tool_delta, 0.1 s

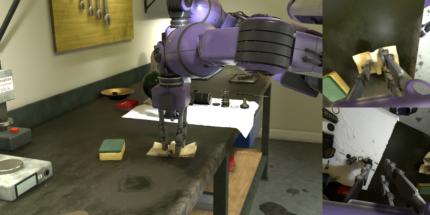R 61 222 1274, 0 100 0, -24 0 -97, 35. L 20 359 982, 0 100 0, 96 0 -26, 30. Camera 383, -1 25 97, 100 3 0

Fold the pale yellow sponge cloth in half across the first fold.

R500500500 L500500504500500500490
